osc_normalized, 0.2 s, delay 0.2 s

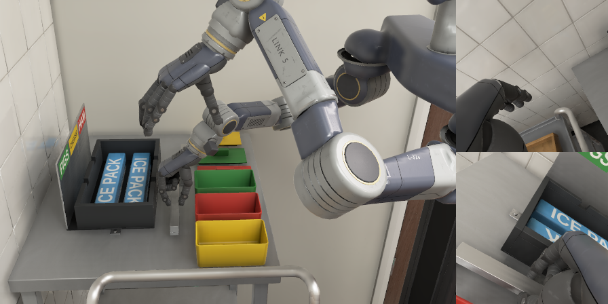R 530 -220 42, 2 14 -99, 99 -13 1, 6, tips 15 31 124, 15 61 126, 7 44 69, -10 40 61, -21 39 55. L 535 49 389, 0 0 -100, -100 0 0, 96, tips 15 12 123, 21 -106 124, 4 -106 125, -13 -107 122, -28 -104 102. Base. Camera 623 802 754, -19 -85 -49, -98 20 2

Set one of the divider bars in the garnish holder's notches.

[0.002, -0.092, 0.144, 0.001, -0.001, -0.207, 1.00, 0.000, 0.000, 0.000, 0.000, 0.000, 0.000, 0.000, 0.000, 0.000, 0.000, 0.000, 0.000, 0.000, 0.000, 0.000, 0.000, 0.000, 0.000, 0.000, 0.000, 0.000, -1.00, 0.000, 0.000, 0.000, 0.000, 0.000, 0.000, 0.000, 0.000, 0.000, 0.000, 0.000, 0.000, 0.000, 0.000, 0.000, 0.000, 0.000, 0.000]
